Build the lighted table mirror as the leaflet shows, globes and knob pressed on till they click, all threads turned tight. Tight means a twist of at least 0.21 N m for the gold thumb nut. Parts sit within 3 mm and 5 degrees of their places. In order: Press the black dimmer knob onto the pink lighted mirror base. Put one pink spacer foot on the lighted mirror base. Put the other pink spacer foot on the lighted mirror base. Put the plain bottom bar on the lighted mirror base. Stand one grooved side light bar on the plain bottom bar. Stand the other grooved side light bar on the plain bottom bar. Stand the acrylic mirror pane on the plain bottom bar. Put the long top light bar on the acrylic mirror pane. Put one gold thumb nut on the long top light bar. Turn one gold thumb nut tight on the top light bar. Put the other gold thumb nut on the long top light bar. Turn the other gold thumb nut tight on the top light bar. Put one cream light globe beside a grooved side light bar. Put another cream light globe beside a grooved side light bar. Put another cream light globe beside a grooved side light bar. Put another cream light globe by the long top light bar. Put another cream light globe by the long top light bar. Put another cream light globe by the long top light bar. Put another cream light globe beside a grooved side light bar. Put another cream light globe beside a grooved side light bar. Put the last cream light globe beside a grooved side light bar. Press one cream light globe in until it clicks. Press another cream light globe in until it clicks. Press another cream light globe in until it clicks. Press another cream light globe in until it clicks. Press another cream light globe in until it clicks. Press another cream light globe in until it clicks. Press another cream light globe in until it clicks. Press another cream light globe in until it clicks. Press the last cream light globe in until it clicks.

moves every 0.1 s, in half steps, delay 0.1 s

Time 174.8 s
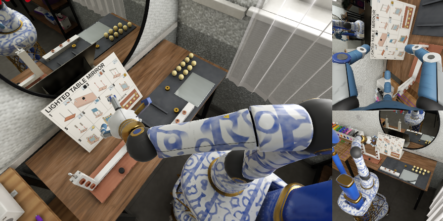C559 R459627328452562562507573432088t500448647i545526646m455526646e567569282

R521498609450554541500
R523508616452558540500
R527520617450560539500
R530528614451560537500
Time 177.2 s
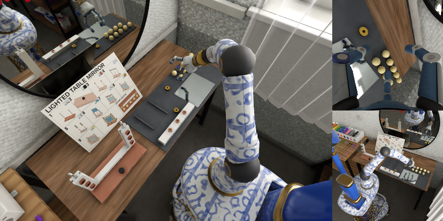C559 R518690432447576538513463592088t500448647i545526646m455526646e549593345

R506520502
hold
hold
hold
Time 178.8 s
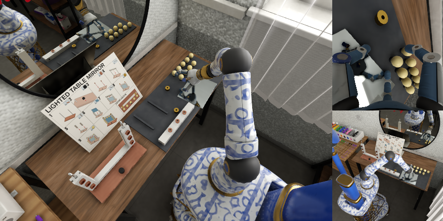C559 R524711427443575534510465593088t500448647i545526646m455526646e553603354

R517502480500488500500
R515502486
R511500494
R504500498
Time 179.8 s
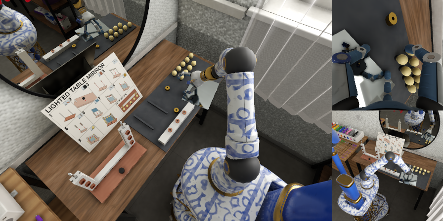C559 R527711423441575530503465594088t500447647i545526646m455526646e556602354

R493458505500498500500t500503500i497499500m503499500
R502450501501496498500t500509500i493496500m508496500
R518450497505492497500t500512500i490494500m511494500
R555462489514482493500t500512500i490494500m510494500
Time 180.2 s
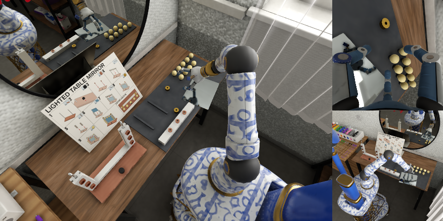C559 R527702424442576530502465593079t500452647i541524646m459524646e555598351

R592474483523468489500t500512500i490494500m510494500
R617488473530460487500t500502500i498499500m502499500
R627498462536454486500t500505499i493496499m507496499
R627506452539452486500t500504500i497498500m503498500
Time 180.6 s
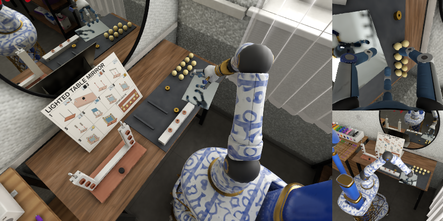C559 R546698419441575530477449583058t500463647i532519647m468519646e563594347

R623512445542450486500i496498500e565504496
R611522441544450486500t500503500i497498500m502498500
R591532442544450486500t500506498i491495498m508495498
R550550461536460489500t500502500i499499500m501499500
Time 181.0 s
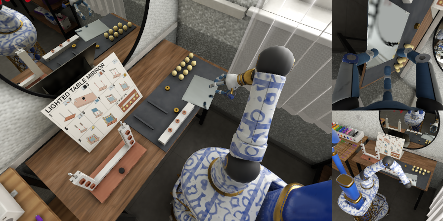C559 R571701407438572531447432551048t500468647i528516646m472516646e577594346

R503564484527474494500t500499501m499501501
R479558503514486496500t500497501i504502501
R475538507
R485516505500500497500
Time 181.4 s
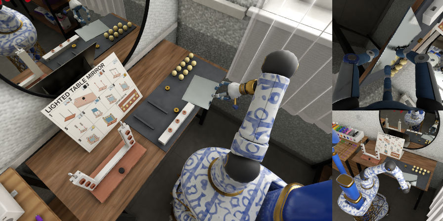C559 R572712405436570531437428529047t500468647i527515646m473516647e586601350

R493504502
hold
hold
R486508507
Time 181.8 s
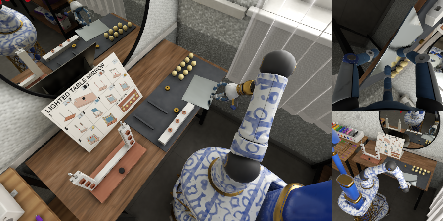C559 R571714405436570532436429530048t500468647i528516646m472516647e585602351

R470516513502500501500
R464514516
R470506513t500503500i498499500m503499500
R483502507t500504499i496498499m505497499
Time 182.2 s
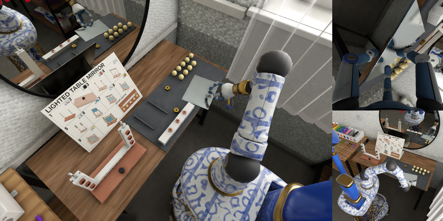C559 R564716408436570532437428529047t500468647i527516646m473516647e583604353

R497504500t500511497i487493496m513492495
R505504497t500504500i497498500m503498500
R505504497t500505501i496498501m502499501
R504504498t500496501m500500502
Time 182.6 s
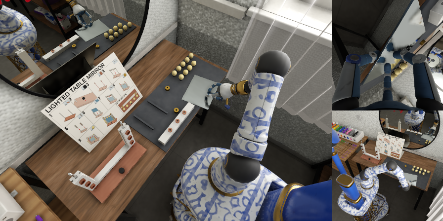C559 R564717408436570532437428529031t500475645i520512645m480511645e583604353

R504504498t500496501i498499501m502499501
Ri497497500m503498500
Ri496496500m504497500
Rt500507498i492494497m507494497
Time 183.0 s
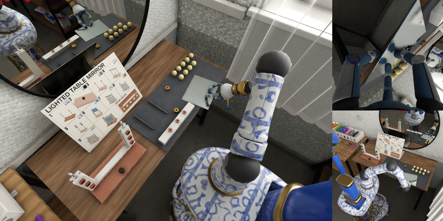C559 R565717408436569532437428529035t500472647i520513647m480513647e584605353

Rt500516494i482488490m517488490
Rt500525489i473482481m527483482
Rt500523488i473482479m527482479
Rt500521489i482486486m519486486
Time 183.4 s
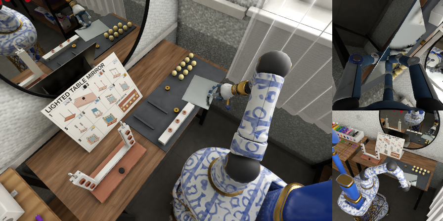C559 R565717408435569532437428529008t500482644i506507640m494507640e584605353

hold
Rm517487487
hold
hold
R497482500
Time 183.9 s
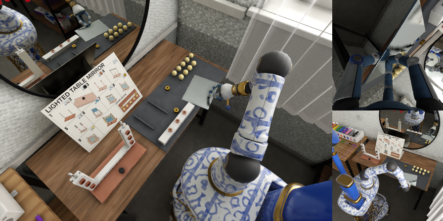C559 R565717408435568533438427529007t500482644i505506639m495506640e584605353

R495460503
R490438505
R485428508i483487487m518487486
R479422508t500517490i482488487
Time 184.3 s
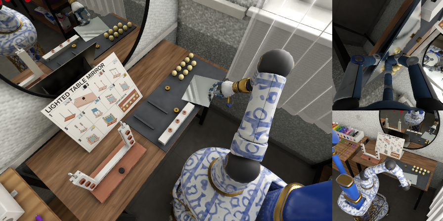C559 R564708408435569532437428529002t500486643i505504639m495504640e580597348

R474422512m519489486
R468426515t500517491m519489486
R464434516t500517491i481489486m520489485
R470450513i481489485
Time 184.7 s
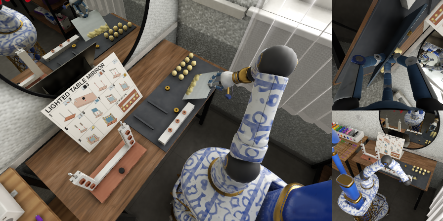C559 R558692411436570532437428529000t500488642i505503640m495503641e574589341

R478462510t500516491m521488484
R486458507502498501500t500517491i480488484m521488483
R484444500503492500500
R467426489505480497500m521487482
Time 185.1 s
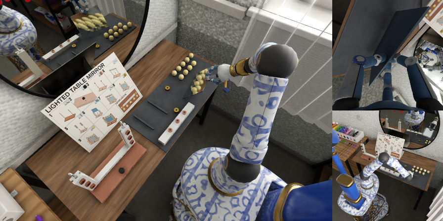C559 R554683412436570532436428528000t500489642i505503641m495503642e571585336

R443412479511468494500t500517490i479487483
R424404465516456490500
R416404453518448489500
R414408443518442486500m522487482
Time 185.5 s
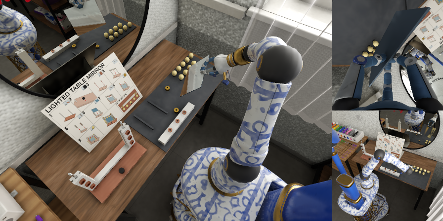C559 R541665407434572522427431505000t500489643i505503642m495503642e566578325

R416410434518440486500
R420414424519438485500
R424416417519438485500
R426418411519436485500
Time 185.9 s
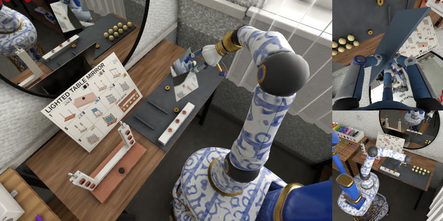C559 R525647392438578504426443465000t500489643i505503642m495503642e561572312

R429420408519434485500
R430422407519434485500
R430424404518434486500
R429426402518436489500
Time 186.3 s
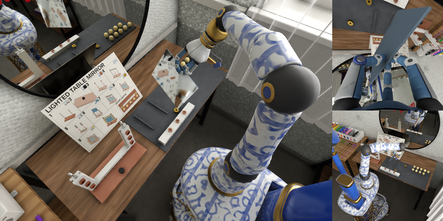C559 R510631372450586490444459428000t500489643i505503642m495503642e559570300

R426430403515436492500
R421434402515436495500
R419440402513436498500
R417448398512434495500t500518489i478487482m523487481
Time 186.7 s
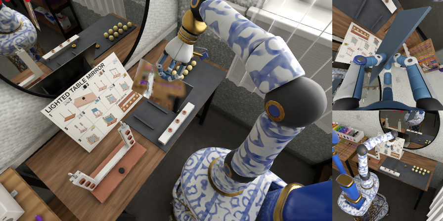C559 R497619354462590482475471408000t500489643i505503642m495503642e558569295

R414458398514430493500
R407474400516428490500
R400488401521428489500
R393506406523430489500
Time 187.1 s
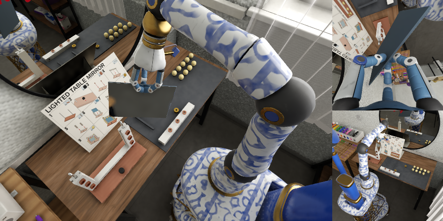C559 R477610331481596478527483405000t500489643i505503642m495503642e549570299

R392518410526436488500
R392528413526442491500
R394532415524448494500
R403534425521456497500
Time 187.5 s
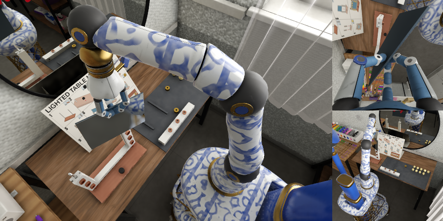C559 R458613315496599490561494421000t500489643i505503642m495503642e535575304

R416534444517468499500
R439530473510480501500
R460524500
R484512510
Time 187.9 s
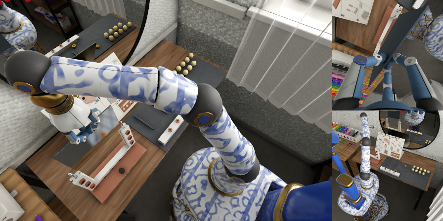C559 R439620304500600502579501439000t500489643i505503642m495503642e515585303

R496504505500500503500
hold
hold
R503508503
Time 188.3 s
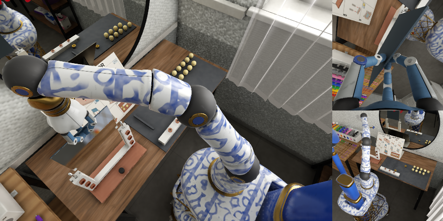C559 R438622305499600502580502439000t500489643i505503642m495503642e515585303

R506520502497500500500
R509524502494500500500
R507520504
R504514501497500500500
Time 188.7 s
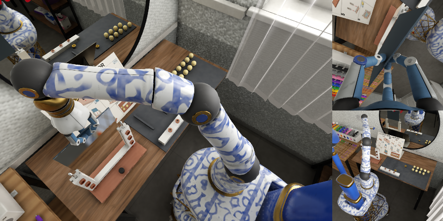C559 R439626305499600500580501440000t500489643i505503642m495503642e518583305

R503508500
R500504500
R502502501
hold
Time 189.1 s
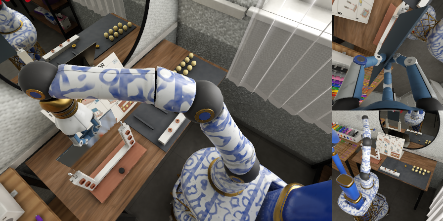C559 R439628305499600499580500440000t500489643i505503642m495503642e518583305

R502500501
R500502503
R502502504
hold
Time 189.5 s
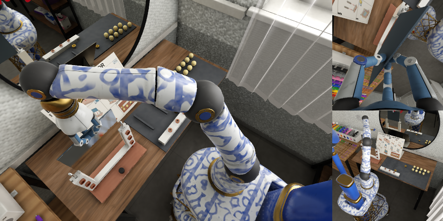C559 R439628306499600499580500440000t500489643i505503642m495503642e519583305

R500504500501500498500
R498506499
hold
R498508499501500498500
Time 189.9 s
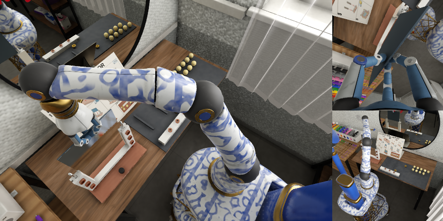C559 R439628305499600499580500440000t500489643i505503642m495503642e518583305

R497510497
R497510497
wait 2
R498502499
R498494499
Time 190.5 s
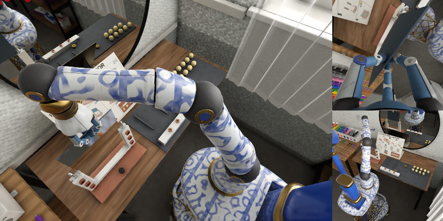C559 R439628305500600500580500439000t500489643i505503642m495503642e518583305

R498488499
R500482500
hold
hold
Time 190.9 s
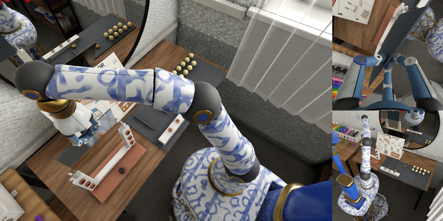C559 R439626305500600500580500440000t500489643i505503642m495503642e517584305

hold
R501502498
R501504498497500500500
R500506500496500502500
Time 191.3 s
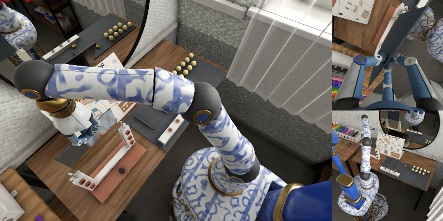C559 R439626305500600499580500440000t500489643i505503642m495503642e517584305

R500506500
R500504500
R500502500
R502502501
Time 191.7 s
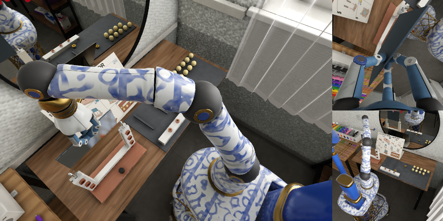C559 R439627305499600498580499440000t500489643i505503642m495503642e518583305

hold
R503500503
hold
R502502501
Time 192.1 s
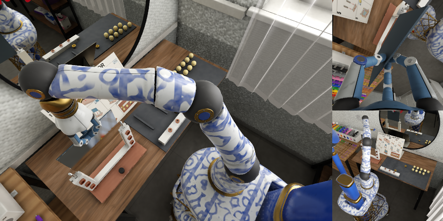C559 R439628305499600498580499440000t500489643i505503642m495503642e518583305

hold
R500502500501500498500
R498502499
R498502496
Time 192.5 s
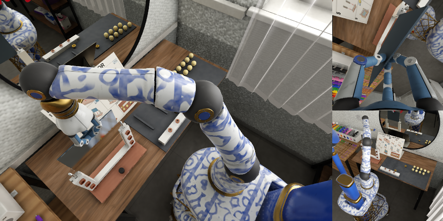C559 R439629305500600499580499440000t500489643i505503642m495503642e518583305

R498502496501500498500
R500502497
hold
hold
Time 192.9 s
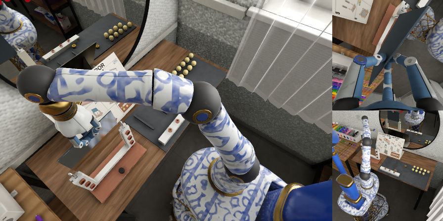C559 R439629305501600499580499440000t500489643i505503642m495503642e517584305

hold
R500520500
R500542500
R500558500
R500564500
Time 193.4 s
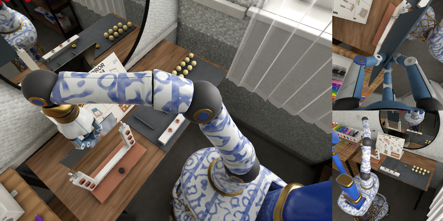C559 R439634305501600499580499440000t500489643i505503642m495503642e518583305

R502568501
R502568501
R502568501
R500568500
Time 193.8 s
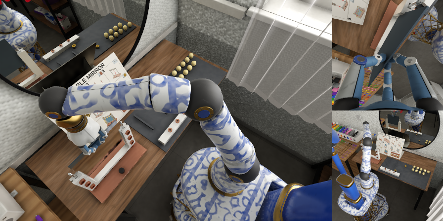C559 R439648305501600499580499440000t500489643i505503642m495503642e518583307

R500568500
R500566500
R502552501502500501500
R502536501
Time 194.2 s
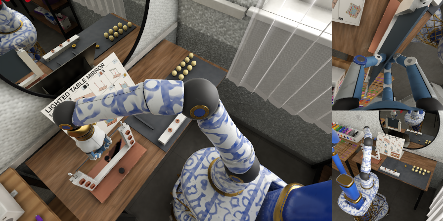C559 R438663305501600499580499440000t500489643i505503642m495503642e517585308

R500522500
R500516500t500514492i483490487m518490486
Rt500505498i494496496m506496496
Rt500499500i501500500m499500500
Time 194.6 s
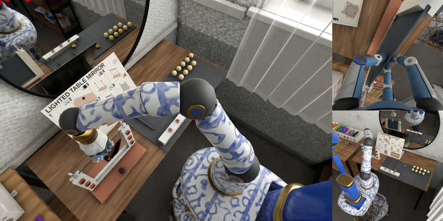C559 R438669305501600500580499440000t500489643i505503642m495503642e515586309

R500500500t500499500i501501500m499501500
Rt500499500i501501500m499501500
Rt500499500i501501500m499501500
Rt500499499
hold
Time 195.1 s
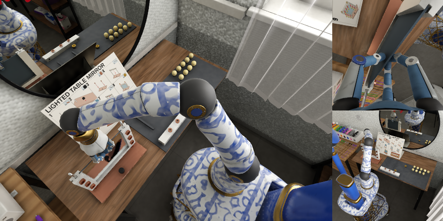C559 R438669305500600500580500440006t500485644i507505643m492505643e516586309

hold
hold
R500482500t500498501i502501500m498501500
R500464500
R499450502t500489502i512506502m488506502
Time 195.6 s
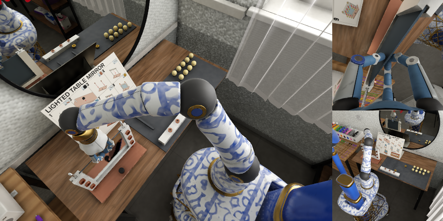C559 R438666305500600500580500440009t500484643i508506643m491506643e516585308

R499440504500502500500t500483503i518510503m483510503
R502418513500508497500t500478502i522512503m479512503
R511400523500520497500t500478502i522512502m479512502
R530406548501544496500t500484501i516509501m484509501
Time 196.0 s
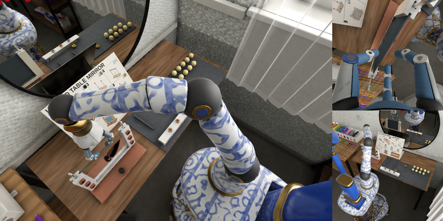C559 R439652307501600500577499437048t500465646i526515646m474515646e518584308

R550426571503566497500t500492500i510506500
R562456581504580495500i505503500m495503500
R568482584502586494500
R569504579502588494500
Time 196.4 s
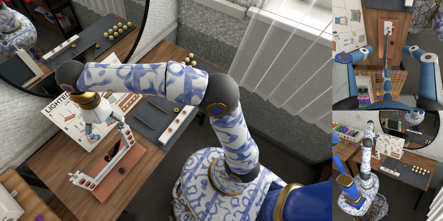C559 R451639323503600500531499405075t500454646i539523646m461522647e528578307

R569516576503588497500
R570524572504588498500
R571528568504586495500
R573530562503586497500
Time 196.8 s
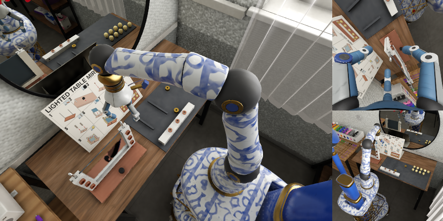C559 R464643336503600499476500403075t500454646i539523646m461523647e535575306

R574532558504586498500
R574530552504588498500
R574530549504588498500
R574534546504586498500
